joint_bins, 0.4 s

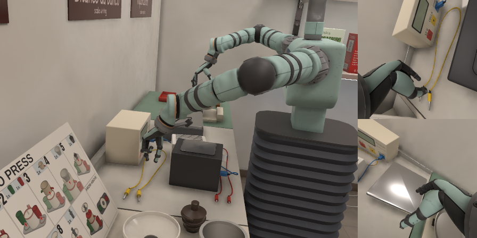R joints 80 81 -80 119 101 -68 83, 437 -226 242, -31 21 -93, 95 1 -32, 76, tips 13 -6 104, 18 81 107, 3 84 105. L joints 60 80 -83 100 71 -45 41, 486 385 108, -9 23 -97, -94 31 16, 12, tips 13 -22 105, 13 -57 106, 6 -37 63. Torso joints 304. Base. Camera 195 1316 574, 21 -93 -31, -97 -25 8

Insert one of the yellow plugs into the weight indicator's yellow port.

128 128 128 128 128 128 128 241 128 128 128 128 128 128 128 128 128 109 114 140 120 74 98 221 38 128 128 128 128 128 128 128 128 128 128 128 128 128
